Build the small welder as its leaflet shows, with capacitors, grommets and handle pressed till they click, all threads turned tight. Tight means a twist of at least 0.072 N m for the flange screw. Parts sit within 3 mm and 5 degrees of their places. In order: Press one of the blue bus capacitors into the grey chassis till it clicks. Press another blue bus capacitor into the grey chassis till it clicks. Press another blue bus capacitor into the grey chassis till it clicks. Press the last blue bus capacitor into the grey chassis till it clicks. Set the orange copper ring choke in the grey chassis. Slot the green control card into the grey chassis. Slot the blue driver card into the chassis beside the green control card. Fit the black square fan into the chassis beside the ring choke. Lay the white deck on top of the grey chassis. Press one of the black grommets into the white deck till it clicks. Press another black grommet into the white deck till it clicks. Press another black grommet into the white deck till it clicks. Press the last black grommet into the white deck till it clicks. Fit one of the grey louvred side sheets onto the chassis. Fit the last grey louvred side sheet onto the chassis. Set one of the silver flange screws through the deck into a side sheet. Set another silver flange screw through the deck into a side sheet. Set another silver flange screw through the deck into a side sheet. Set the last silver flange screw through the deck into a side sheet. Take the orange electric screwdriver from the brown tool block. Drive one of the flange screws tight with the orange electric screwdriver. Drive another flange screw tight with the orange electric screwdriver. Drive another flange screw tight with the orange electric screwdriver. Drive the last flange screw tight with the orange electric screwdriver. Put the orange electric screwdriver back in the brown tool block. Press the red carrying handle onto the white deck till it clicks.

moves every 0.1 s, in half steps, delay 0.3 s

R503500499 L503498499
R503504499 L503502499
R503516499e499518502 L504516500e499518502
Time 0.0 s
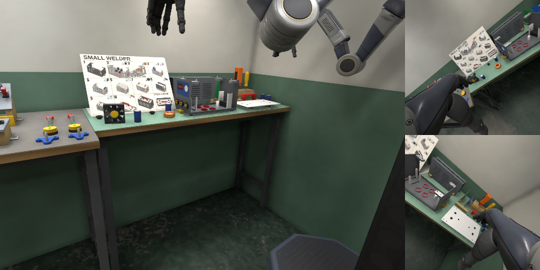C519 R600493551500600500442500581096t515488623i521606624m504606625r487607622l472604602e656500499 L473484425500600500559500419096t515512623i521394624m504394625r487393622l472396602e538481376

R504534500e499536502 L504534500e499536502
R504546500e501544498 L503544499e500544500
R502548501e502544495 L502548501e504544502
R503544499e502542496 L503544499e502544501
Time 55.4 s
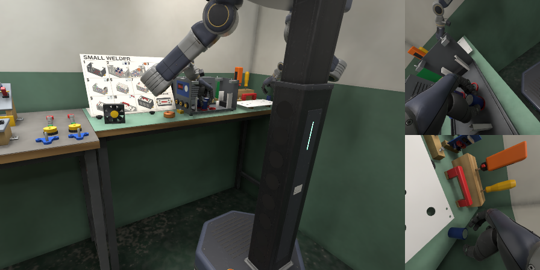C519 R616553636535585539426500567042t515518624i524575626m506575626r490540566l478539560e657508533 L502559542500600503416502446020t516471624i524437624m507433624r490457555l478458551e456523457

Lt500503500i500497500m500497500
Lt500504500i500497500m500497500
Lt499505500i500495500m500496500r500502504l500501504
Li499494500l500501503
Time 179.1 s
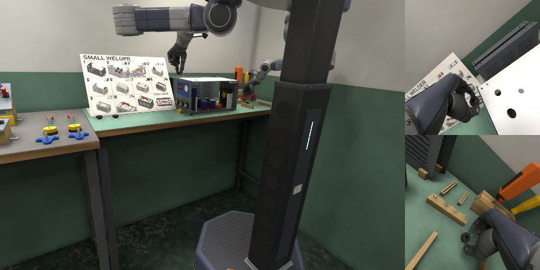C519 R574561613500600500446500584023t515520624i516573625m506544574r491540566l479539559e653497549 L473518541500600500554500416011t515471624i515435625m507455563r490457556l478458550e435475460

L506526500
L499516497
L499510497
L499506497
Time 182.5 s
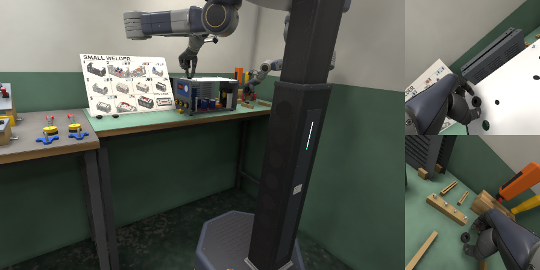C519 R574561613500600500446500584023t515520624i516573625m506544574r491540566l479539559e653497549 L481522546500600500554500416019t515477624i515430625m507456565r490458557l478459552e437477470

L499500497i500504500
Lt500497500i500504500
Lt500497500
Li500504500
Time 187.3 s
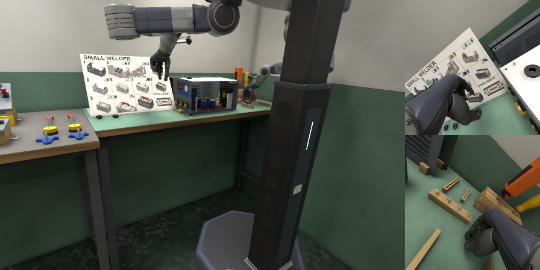C519 R573566613500600500446500584013t515527624i516567626m506544574r491540566l479539559e652500548 L445528523500600500564500423023t515480625i515427625m506457574r490460566l479461559e439481424

R501498498t501512497m500500497r500500497l501501498 L420526446500492500500e527508455
R503484499m500500497l501501498 L420526446500492500500e525506460
R501464498m500500497r500500497l501501498 L420526446499494502500e522506468
R497438497i501488496m500500497r500500497l500500498 L420526446499494502500e519508475
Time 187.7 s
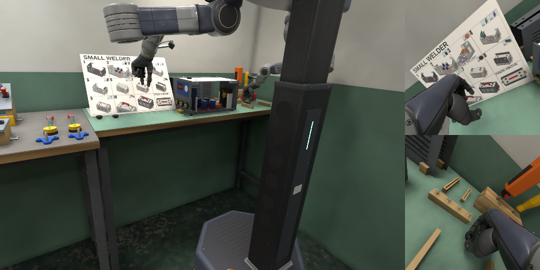C519 R573566613500600500446500584011t515528624i516565625m506544571r490540563l479539556e652500548 L427534512500600500569500427023t515480625i515427625m506457574r490460566l479461559e445483411

R490420492 L423532450500492500500e514508482
R469420475m500500497r500501497l500500498 L439552458502492501500
R447428455t501513497i502488497m500500497l500501498e486474529 L459572473
R435434446t501514496e476476538 L480576486
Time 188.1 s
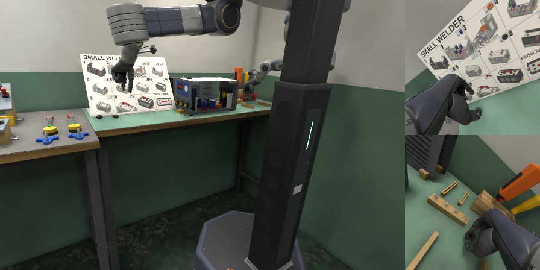C519 R572554612500600500446500584011t515528624i515565625m507544566r491540559l479540553e654494549 L407541499500600500573500431023t515480625i515427625m506457574r490460566l479461559e449485405

R432440445m500501498r499501499e467478545 L495568496
R430442444i501487496l500501499 L503548499
R432440445 L503526499
R432440445i502486496r500502499 L501510498
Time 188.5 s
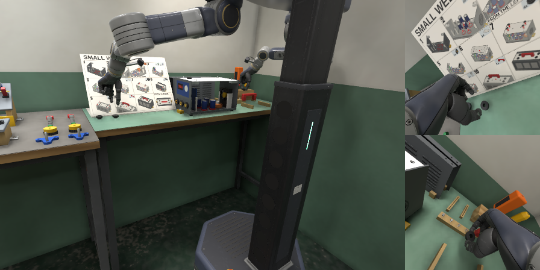C519 R561540603500600500446500584011t515529624i516565625m507544564r491541557l479541552e650489557 L401556495500600501574500433023t515480625i515427625m506457574r490460566l479461559e452493406

R431440442e432470557
R431440442e419460556
R432442445e413458551 L503498499
R432442445
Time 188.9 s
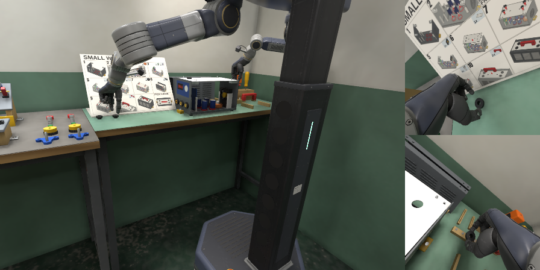C519 R545527591500600500446500584011t515529624i516565625m507545563r490543556l478542551e637484569 L401561495500600501574501433023t515480625i515427625m506457574r490460566l479461559e452495406

R434446445
R445482454
R460522465e444500512
R480540481
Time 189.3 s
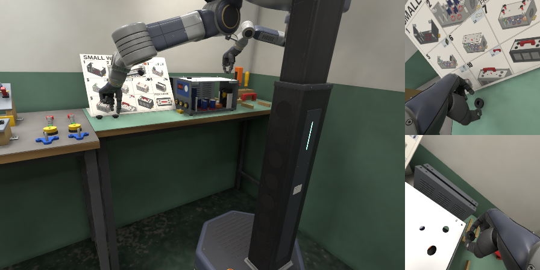C519 R529514578500600500446500584011t515529624i516565625m507545563r490543556l478542551e616475579 L401561495500600501574501433023t515480625i515427625m506457574r490460566l479461559e452495406

R496540494
R504530500
R504516500
R503508499
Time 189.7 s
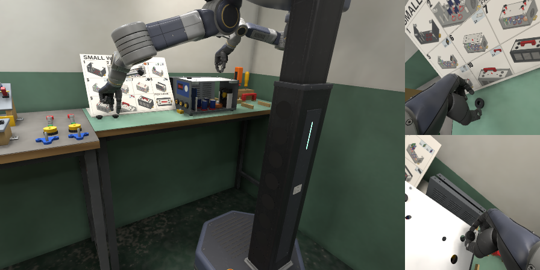C519 R521519572500600500446500584011t515529624i516565625m507545563r490543556l478542551e609477580 L401561495500600501574501433023t515480625i515427625m506457574r490460566l479461559e452495406

R503504499
R503502499
hold
hold
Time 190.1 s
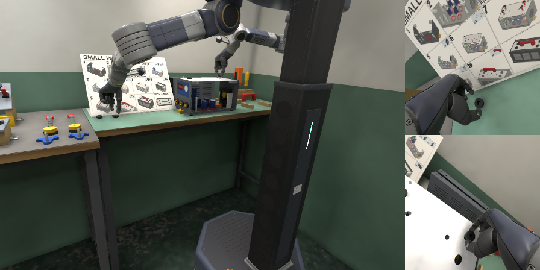C519 R521522572500600500446500584011t515529624i516565625m507545563r490543556l478542551e609479580 L401561495500600501574501433023t515480625i515427625m506457574r490460566l479461559e452495406

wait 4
R504500501 L504498501
hold
hold
hold
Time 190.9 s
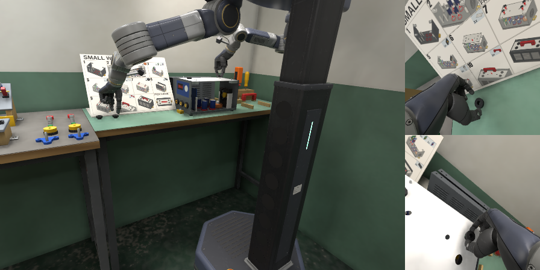C519 R522523572500600500446500584011t515529624i516565625m507545563r490543556l478542551e609479580 L401561495500600501574501433023t515480625i515427625m506457574r490460566l479461559e452495406

hold
R503500499
R503502499t502512497i501486496
R502504501
R502506501
R503508499
R503506499
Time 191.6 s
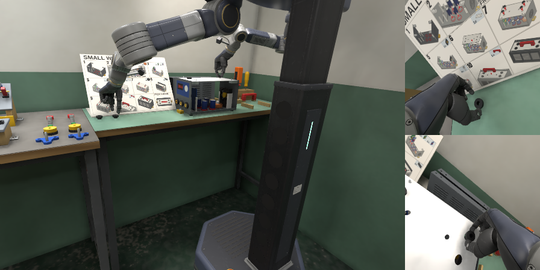C519 R522523573500600500446500584012t516529624i515565625m507545563r490543556l478542551e610480580 L401561495500600501574501433023t515480625i515427625m506457574r490460566l479461559e452495406

R503504499t501510497i502490497
R503504499t500503499i501497499
Rt500499500i500501500
Rt500498500i500502500
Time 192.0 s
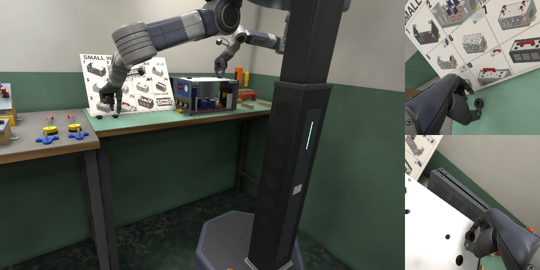C519 R521524573500600500446500584012t516528624i515565625m507545563r490543556l478542551e610480580 L401561495500600501574501433023t515480625i515427625m506457574r490460566l479461559e452495406

Rt500497500i500504500
Rt500497500
Ri500504500
Ri499503501
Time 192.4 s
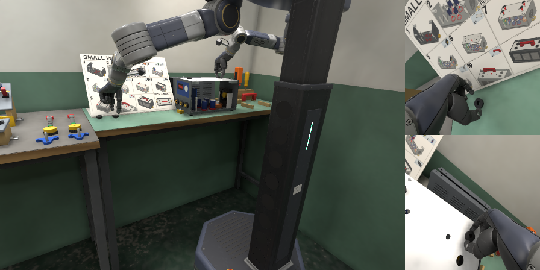C519 R521525573500600500446500584015t516526624i515566625m507545563r490543556l478542551e610481580 L401561495500600501574501433023t515480625i515427625m506457574r490460566l479461559e452495406

Rt499498500i499503501
Rt499498500i499503501
Rt500499500
hold
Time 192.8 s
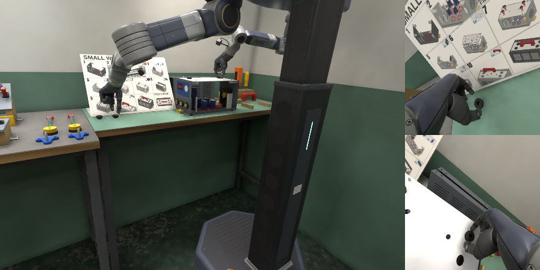C519 R521525572499600500446500584018t516524624i515569625m507545563r490543556l478542551e610481580 L401561495500600501574501433023t515480625i515427625m506457574r490460566l479461559e452495406

Ri499504500
R504500500t500501500
R504494500
R503488499
R501484498i501499500m500499504r500499502l500499501
R503484499t500499500m500498507r500498506l501498505
Rt499499500m500498508r500498504l500498504
